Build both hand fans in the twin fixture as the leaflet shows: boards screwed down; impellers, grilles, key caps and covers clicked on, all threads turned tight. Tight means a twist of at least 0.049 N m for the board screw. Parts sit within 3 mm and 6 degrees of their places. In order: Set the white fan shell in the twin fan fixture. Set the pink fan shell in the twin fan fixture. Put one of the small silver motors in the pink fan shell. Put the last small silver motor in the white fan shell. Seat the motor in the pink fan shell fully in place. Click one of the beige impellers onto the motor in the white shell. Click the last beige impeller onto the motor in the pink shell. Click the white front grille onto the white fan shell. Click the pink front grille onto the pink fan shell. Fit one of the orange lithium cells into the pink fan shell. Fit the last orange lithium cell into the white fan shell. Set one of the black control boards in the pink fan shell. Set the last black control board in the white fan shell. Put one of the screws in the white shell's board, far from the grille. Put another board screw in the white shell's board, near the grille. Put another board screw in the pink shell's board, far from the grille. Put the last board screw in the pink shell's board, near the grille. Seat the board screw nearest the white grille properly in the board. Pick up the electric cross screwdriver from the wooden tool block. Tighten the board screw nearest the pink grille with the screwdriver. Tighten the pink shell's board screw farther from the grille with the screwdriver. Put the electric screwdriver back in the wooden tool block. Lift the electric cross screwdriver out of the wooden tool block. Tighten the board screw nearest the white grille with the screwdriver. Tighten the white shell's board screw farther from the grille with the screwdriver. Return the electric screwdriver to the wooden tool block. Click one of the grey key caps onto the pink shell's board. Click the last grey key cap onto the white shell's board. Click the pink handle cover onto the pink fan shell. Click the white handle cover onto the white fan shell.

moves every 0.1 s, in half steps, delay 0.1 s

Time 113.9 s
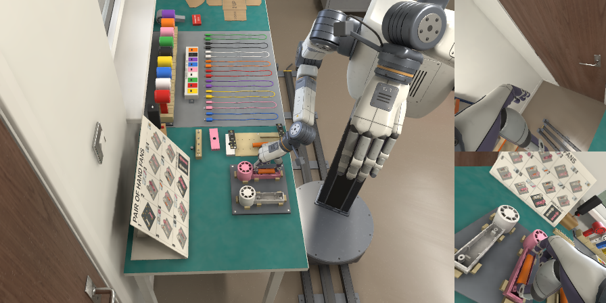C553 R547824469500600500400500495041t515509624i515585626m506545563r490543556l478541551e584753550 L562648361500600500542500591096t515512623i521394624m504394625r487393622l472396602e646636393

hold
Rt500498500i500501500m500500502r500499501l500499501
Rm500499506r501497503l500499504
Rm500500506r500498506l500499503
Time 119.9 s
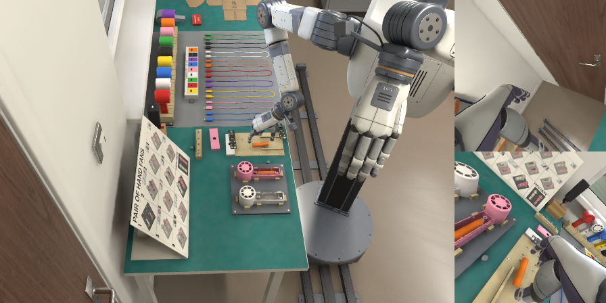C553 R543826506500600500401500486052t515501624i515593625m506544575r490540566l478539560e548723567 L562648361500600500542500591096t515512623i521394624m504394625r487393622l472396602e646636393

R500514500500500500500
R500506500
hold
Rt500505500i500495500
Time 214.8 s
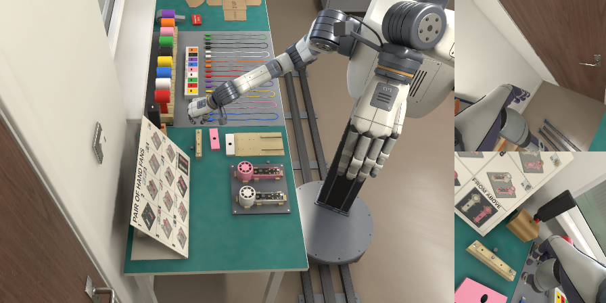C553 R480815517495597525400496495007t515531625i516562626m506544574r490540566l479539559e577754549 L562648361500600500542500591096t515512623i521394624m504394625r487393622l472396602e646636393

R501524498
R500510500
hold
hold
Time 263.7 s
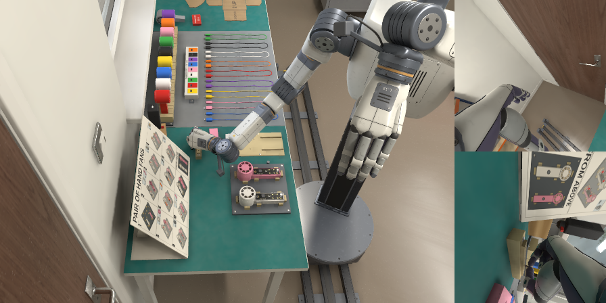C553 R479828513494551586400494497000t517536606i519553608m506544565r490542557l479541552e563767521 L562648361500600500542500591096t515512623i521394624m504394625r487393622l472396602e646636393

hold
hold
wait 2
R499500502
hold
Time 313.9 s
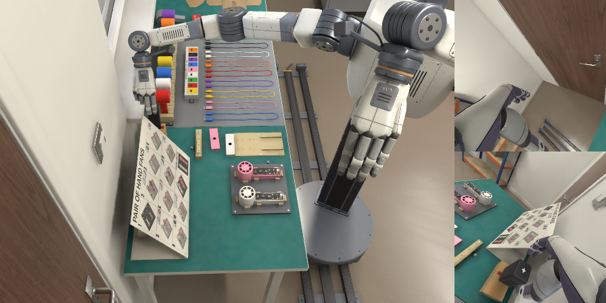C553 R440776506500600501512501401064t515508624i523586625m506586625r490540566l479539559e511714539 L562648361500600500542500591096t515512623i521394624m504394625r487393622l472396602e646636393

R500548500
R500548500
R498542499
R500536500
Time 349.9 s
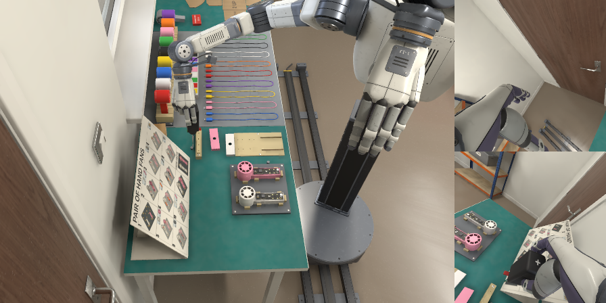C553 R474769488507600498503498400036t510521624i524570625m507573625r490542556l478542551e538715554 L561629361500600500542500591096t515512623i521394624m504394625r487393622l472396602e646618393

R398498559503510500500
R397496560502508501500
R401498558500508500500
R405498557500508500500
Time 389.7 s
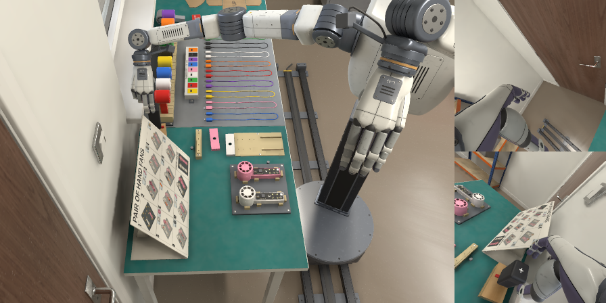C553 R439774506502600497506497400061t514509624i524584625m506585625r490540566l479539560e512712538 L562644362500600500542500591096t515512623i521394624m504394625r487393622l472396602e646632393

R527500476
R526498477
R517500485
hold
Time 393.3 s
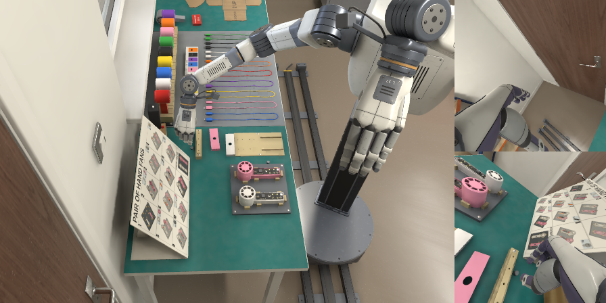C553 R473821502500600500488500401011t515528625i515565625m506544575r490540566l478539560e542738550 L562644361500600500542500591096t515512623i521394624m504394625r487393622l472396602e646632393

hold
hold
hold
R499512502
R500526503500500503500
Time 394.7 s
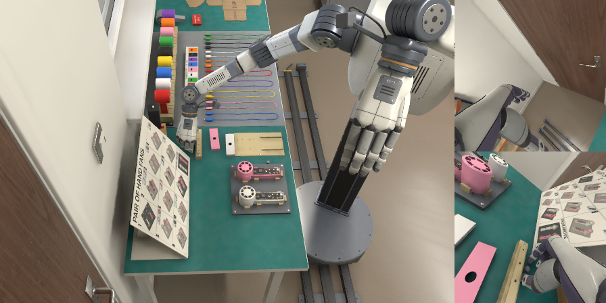C553 R474833502499600500487500401011t515528625i515565625m506544575r490540566l478539560e541744543 L562644362500600500542500591096t515512623i521394624m504394625r487393622l472396602e646632393

Rt500507500i500495500
Rt500506500i501495500
Rt500506500i501495500
Rt500502499i500498499
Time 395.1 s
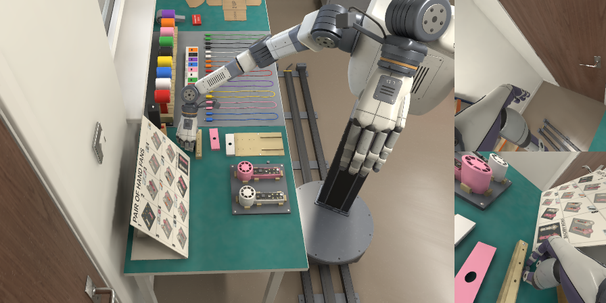C553 R474833502499600500487500401002t515535625i516560626m506543575r490540566l478539560e541744543 L562644361500600500542500591096t515512623i521394624m504394625r487393622l472396602e646632393

Rt501506498i501494498m500500499r500500499l501500499
Rt501510496i501490496m500500497r500500497l501500497
Rt501512495i502489496
Rt501512496m500500497r500500497l501500497
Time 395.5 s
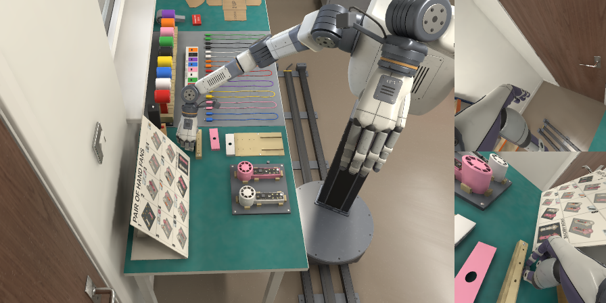C553 R474833502499600500487500401000t515536625i516559625m506544574r490540565l479539559e541744543 L562644361500600500542500591096t515512623i521394624m504394625r487393622l472396602e646632393

Rt501512496i502489496m500500497r500500497l501500497
Rm500500497r500500497
Rt501510497i501491497m500500497r500500497l500500498
Rt501507498i500494498m500500497r500500497l500500498
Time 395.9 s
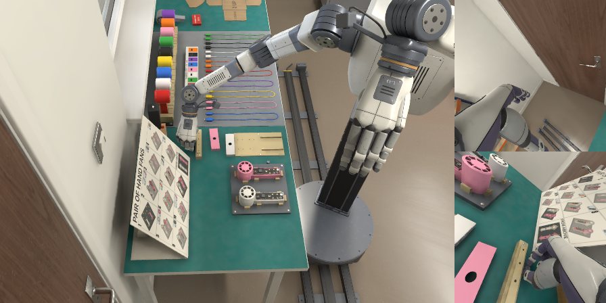C553 R474833502499600500487500401000t515537624i516558625m506544570r490540562l479539555e541744543 L562644361500600500542500591096t515512623i521394624m504394625r487393622l472396602e646632393

R500492500t501506499i500495499m500500497r500501498l500501498
R503476500l500501499
R515460494r500502500
R533450485t501506498
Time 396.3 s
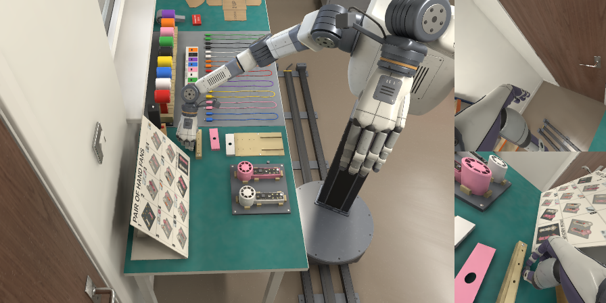C553 R474831502499600500487500401000t515537625i516559626m507544567r490540559l479540553e542743544 L561644361500600500542500591096t515512623i521394624m504394625r487393622l472396602e646632393

R556444476
R572438469
R584440463l500500501e546462558
R588446458t501507498i501492498
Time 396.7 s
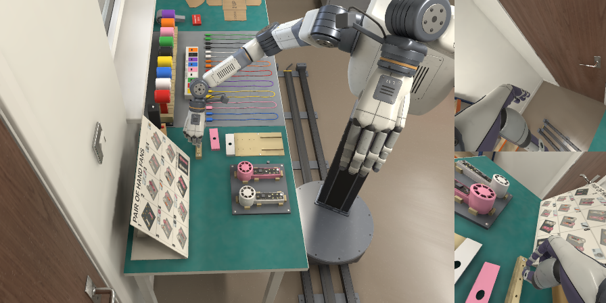C553 R483820498499600501487500401000t515537624i516559626m507544566r490542559l479540553e549738555 L562644362500600500542500591096t515512623i521394624m504394625r487393622l472396602e646632393

R592460457t501509497i501491497m500500499r499501499l500501499
R596472455m500501498r499501498
R599484454t501510497i501491497l500501498
R599492454t501506498i501495498
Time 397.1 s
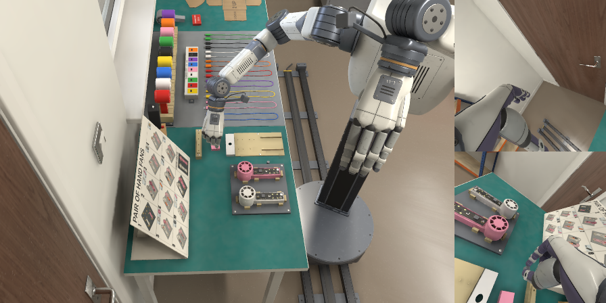C553 R502811489499600501487501401000t515537624i516558626m507544565r490542558l478541553e558732563 L562644362500600500542500591096t515512623i521394624m504394625r487393622l472396602e646632393

R601498456
R602500454m500499501r500499501l501499501
R602500454m500499502
R602502454l501499502e574530485
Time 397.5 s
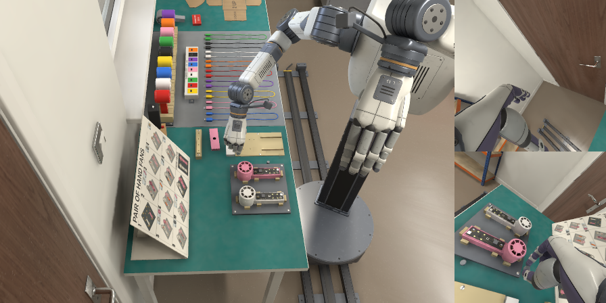C553 R522810480499600501487500401000t515537624i516559625m507545565r490542558l478541552e569733565 L562644361500600500542500591096t515512623i521394624m504394625r487393622l472396602e646632393

R595514456e576534477
R586536461
R565548471
R541548482
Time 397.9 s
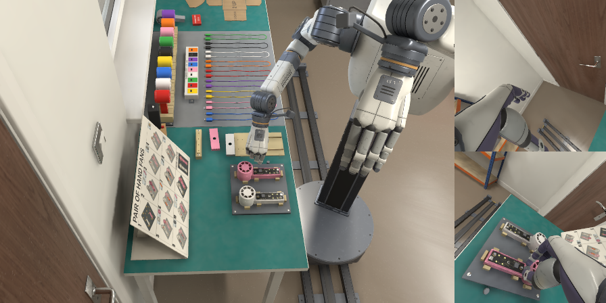C553 R541813472499600500487500401000t515537624i516559625m507544566r490542559l479540554e583740561 L562644361500600500542500591096t515512623i521394624m504394625r487393622l472396602e646632393

R518532491
R507516498
hold
hold
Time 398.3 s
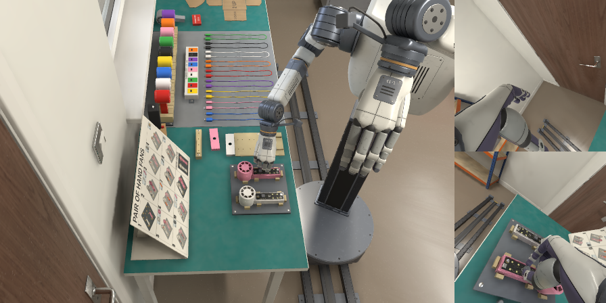C553 R547820469499600500487500401000t515537624i516559625m507544566r490542559l479540554e587742558 L561644361500600500542500591096t515512623i521394624m504394625r487393622l472396602e646632393

hold
R500508500
R500516500
R498520499
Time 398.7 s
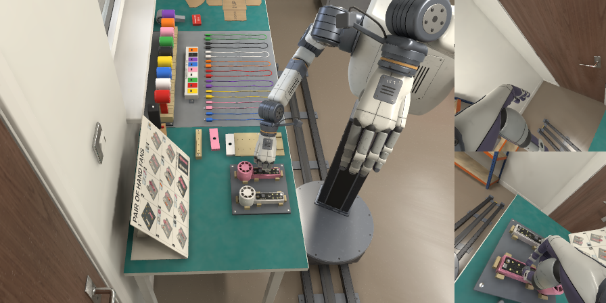C553 R547820469499600500487500401000t515537624i516559625m507544566r490542559l479540554e587743558 L562644361500600500542500591096t515512623i521394624m504394625r487393622l472396602e646632393

R500516500
R500510500
Ri501494498
Rt501508498i501493498m500500499l500501499
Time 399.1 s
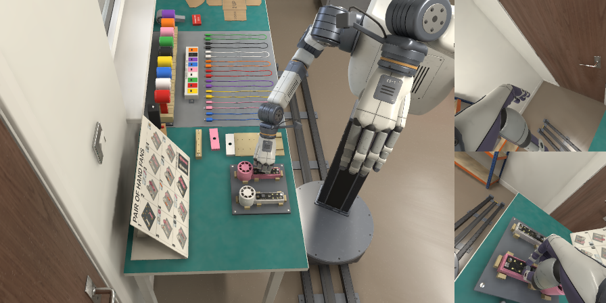C553 R547823469499600500487500401000t516536624i516559625m507544566r490542559l479540554e587743557 L562644362500600500542500591096t515512623i521394624m504394625r487393622l472396602e646632393

Rt501509498i501492498m500501498r500501499
Rt501511497i501491497r500501498l500501498
R499502502t501512496i501489496m500501498
R499496502r500501498
R499494502t501506498i501495498r500500499
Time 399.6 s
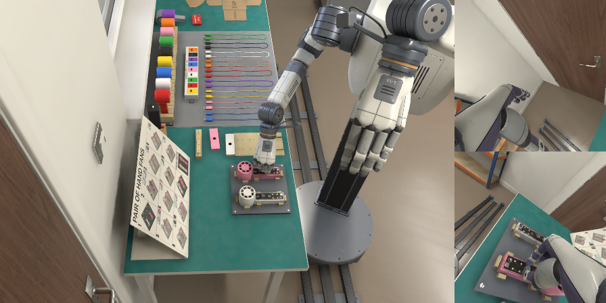C553 R547823469499600500487500401000t516536624i516558625m507545564r490542557l478541552e587743557 L562644362500600500542500591096t515512623i521394624m504394625r487393622l472396602e646632393

Rt500499500i501500500m500500501r500500501l500500501
Rt500497500i500502500
Rt500496500i499504500
Rt500496500i499504500
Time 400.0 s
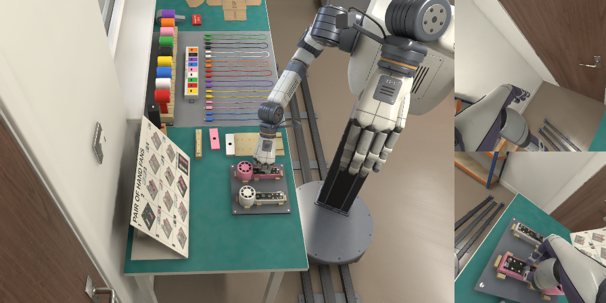C553 R547822469499600500487500401003t516535625i516559625m507545564r490542558l478541552e587743558 L562644361500600500542500591096t515512623i521394624m504394625r487393622l472396602e646632393

hold
Rt500497500i500501500m500500502r500498503l500500502
Rm500499506r500498504l501497503
Rm500499505r500500504l501498504
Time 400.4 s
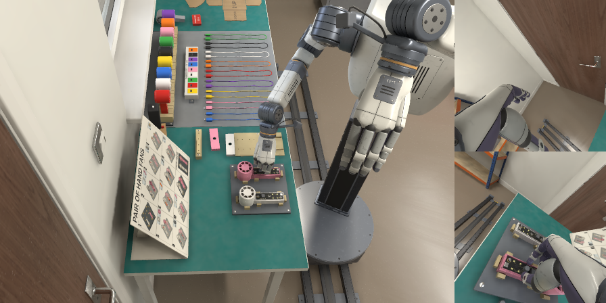C553 R547822469499600500487500401008t516531624i515563625m507545565r490542558l478541553e587743558 L562644362500600500542500591096t515512623i521394624m504394625r487393622l472396602e646632393

Ri500501500m499500504r500500504l500500503
Rm499500502l500500503
Rm500500502
Rm500500502r500500502
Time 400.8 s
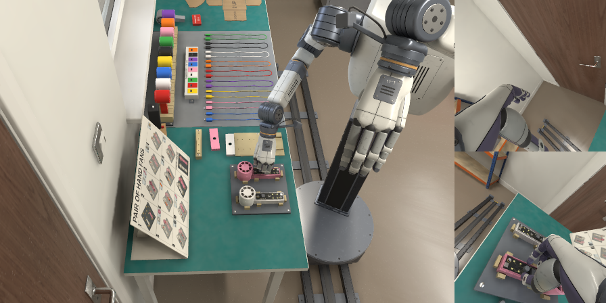C553 R547822469499600500487500401009t515530624i516564625m506544571r490541564l478540558e587743558 L562644362500600500542500591096t515512623i521394624m504394625r487393622l472396602e646632393

Rm500500502l501500501
Rm500500502r500499501l501500501e469490513
Rr500499501e432476527
Re409466529
Rm500500501e408466521
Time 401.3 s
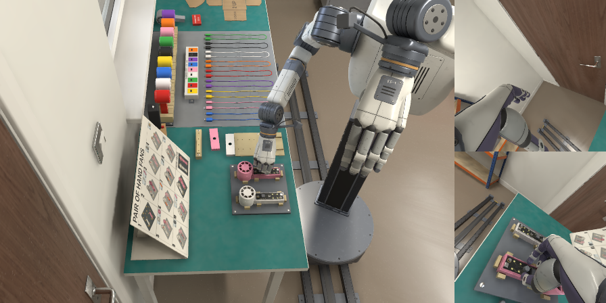C553 R547822469499600501487500401009t515530624i516564625m506544573r490540566l479539559e581741560 L562644361500600500541500591096t515512623i521394624m504394625r487393622l472396602e646632393

Re413468514
Re418470508
Re425472501
Re430474497
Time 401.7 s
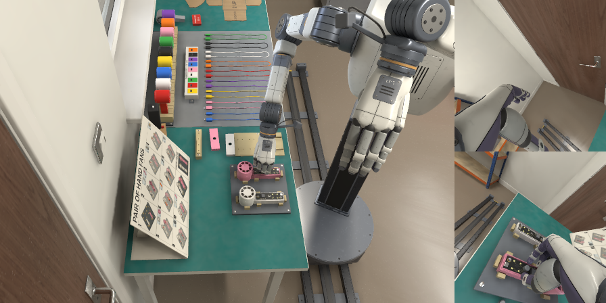C553 R546822469499600500487500401009t515530624i516564625m506544574r490540566l479539559e564735563 L561644362500600500542500591096t515512623i521394624m504394625r487393622l472396602e646632393

Re434476493
Re436476489
Re439476486
Re443480484
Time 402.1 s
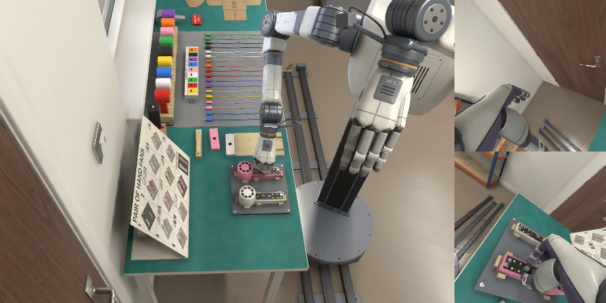C553 R547822469499600500487500401009t515530624i516564625m506544574r490540566l479539559e550729562 L562644362500600500542500591096t515512623i521394624m504394625r487393622l472396602e646632393

Re444480483
Re447480480
Re448480478
Re451482475
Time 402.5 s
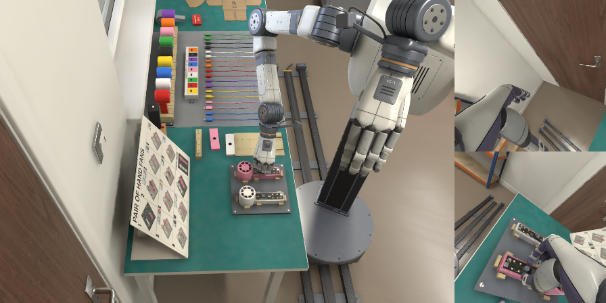C553 R547822469499600500487500401009t515530624i516564625m506544574r490540566l479539559e539725559 L562644361500600500542500591096t515512623i521394624m504394625r487393622l472396602e646632393

Re450482472
R501500498e448480468
Re448480465
Re448480463
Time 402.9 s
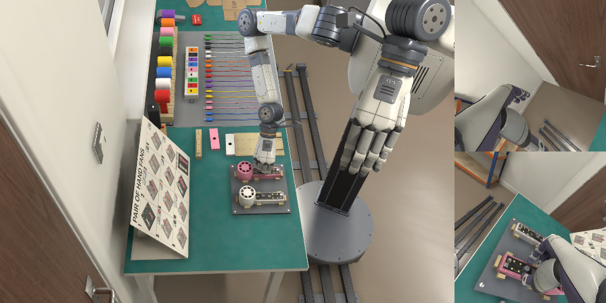C553 R547822469499600500487500401009t515530624i516564625m506544574r490540566l479539559e529721554 L562644362500600500542500591096t515512623i521394624m504394625r487393622l472396602e646632393

Re450480460
R499496502501502498500t499498500i499501500e457480465
R499484504501508498500e472478480
R501476508500516500500t500498500e492482501
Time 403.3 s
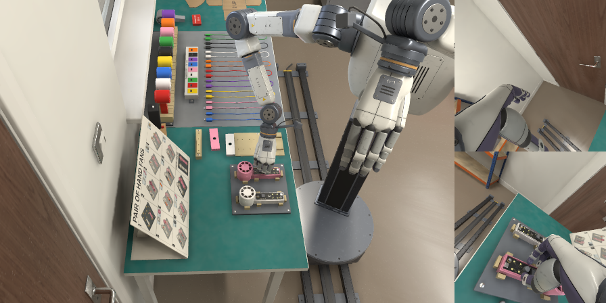C553 R547822469499600500487500401010t515529624i516564625m506544574r490540566l479539559e520718546 L562644361500600500542500591096t515512623i521394624m504394625r487393622l472396602e646632393

R506482518500534500500i500501500e516498521
R507494523500550500500
R507498529500560500500e546526535
R506500528500562500500e549528532
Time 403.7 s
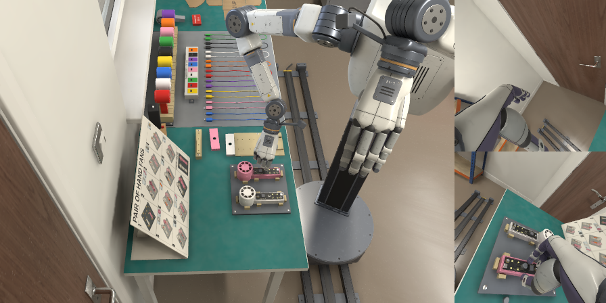C553 R547819472500600501466501406012t515528624i515566625m506544574r490540566l479539559e522717549 L562644361500600500542500591096t515512623i521394624m504394625r487393622l472396602e646632393

R506500528500562500500
R506500528500562500500
R507500529500562500500
R507502529500562500500
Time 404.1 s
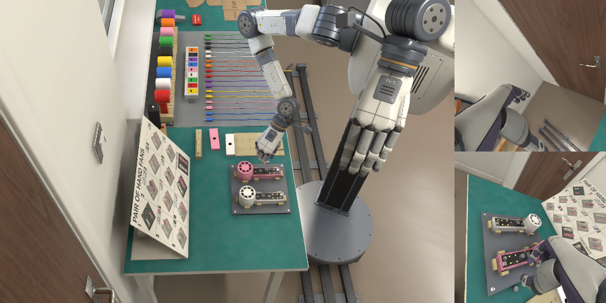C553 R548819478500600500430500429012t515528624i515566625m506544574r490540566l479539559e533723556 L561644361500600500542500591096t515512623i521394624m504394625r487393622l472396602e646632393

R506504528502560501500e573540518
R504508524502560501500e572542513
R503514518500560500500e573544505
R501516514500554500500e570540500
